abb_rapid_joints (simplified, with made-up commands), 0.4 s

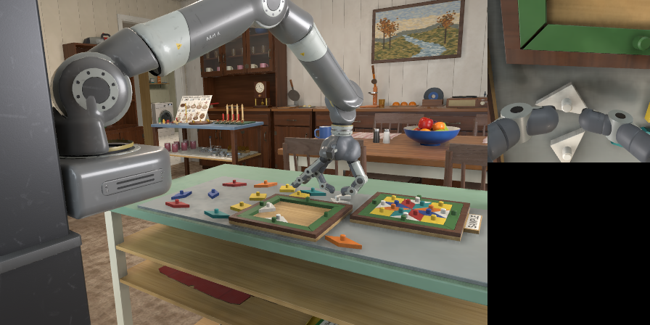R joints 20 58 12 72 -26 61 -120, 719 -139 44, 0 6 -100, -9 99 6, 18, tips 0 -22 158, 30 125 157, 0 20 160, -30 123 158. Torso joints 737. Base. Camera -268 -619 357, 75 64 -19, 64 -77 -4
MoveAbsJ [20.5,58.2,12.3,71.7,-25.7,60.8,-119.5], v10, fine, tool0;
g_MoveTo 18.5;
Set_thumb [0.0,-22.0,157.9];
Set_index [30.3,124.7,157.0];
Set_middle [0.0,19.8,160.1];
Set_ring [-30.3,123.3,158.3];
Set_torso [737.4];
Set_base [0.0,0.0,0.0];

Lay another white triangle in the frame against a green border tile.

MoveAbsJ [20.7,59.4,12.4,71.8,-25.4,59.1,-119.1], v40, fine, tool0;
g_MoveTo 3.8;
Set_thumb [0.0,-15.8,157.9];
Set_index [30.3,124.6,157.1];
Set_middle [0.0,11.1,160.1];
Set_ring [-30.3,124.8,157.1];
Set_base [0.3,0.0,0.0];
